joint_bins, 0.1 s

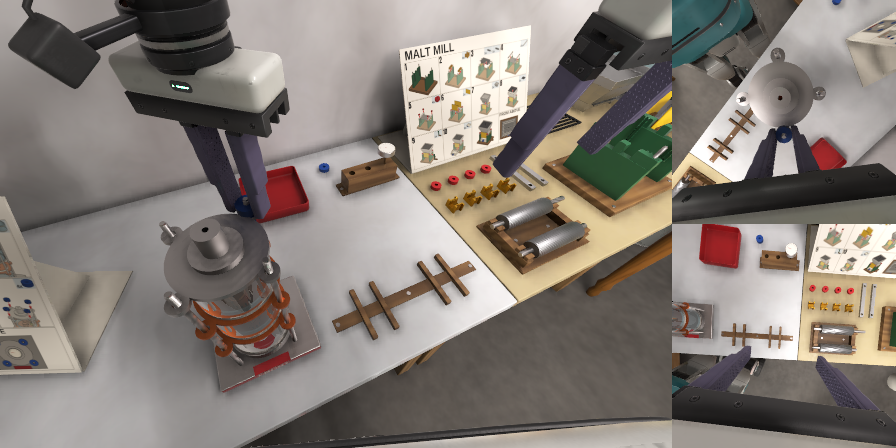R joints 124 62 -93 112 110 -102 37, 404 -280 318, 13 4 -99, 26 -96 0, 120. L joints 106 29 -82 106 108 -101 -122, 391 86 271, 0 0 -100, 37 93 0, 27. Torso joints 379. Base. Head -4 51. Camera 146 -6 523, 63 -4 -78, -7 -100 0

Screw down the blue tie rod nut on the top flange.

128 128 128 128 128 128 128 238 128 128 128 128 128 128 128 84 128 128 128 128 128 128
